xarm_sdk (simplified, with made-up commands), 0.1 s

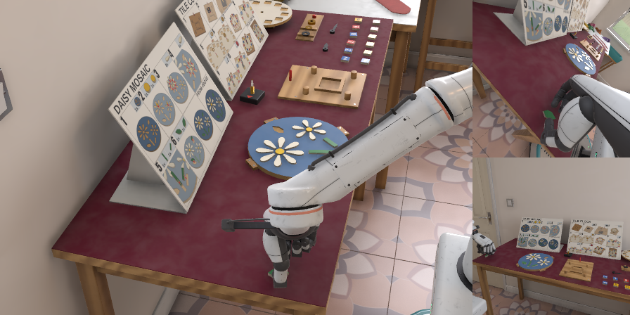R 499 198 12, -3 12 -99, 28 -95 -13, 17, tips 24 39 154, 24 94 157, 9 62 105, -14 57 94, -30 55 84. Base. Camera 289 1040 969, 26 -75 -61, -95 -31 -3
arm.set_servo_cartesian([499.1, 198.1, 11.8, -172.8, -0.1, 16.6])
arm.set_gripper_position(107)
arm.move_thumb(23.8, 39.3, 154.1)
arm.move_index(24.3, 93.8, 156.7)
arm.move_middle(8.9, 61.8, 105.3)
arm.move_ring(-14.1, 56.9, 94.2)
arm.move_little(-30.2, 55.3, 84.4)
base.move(0.0, 0.0, 0.0)

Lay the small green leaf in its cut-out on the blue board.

arm.set_servo_cartesian([499.0, 198.1, 9.0, -172.8, -0.1, 16.1])
arm.set_gripper_position(81)
arm.move_thumb(24.8, 44.3, 155.1)
arm.move_index(25.3, 88.8, 156.7)
arm.move_middle(8.9, 62.0, 104.9)
arm.move_ring(-14.2, 56.9, 94.0)
arm.move_little(-29.9, 55.4, 84.0)
base.move(-0.1, 0.0, 0.0)
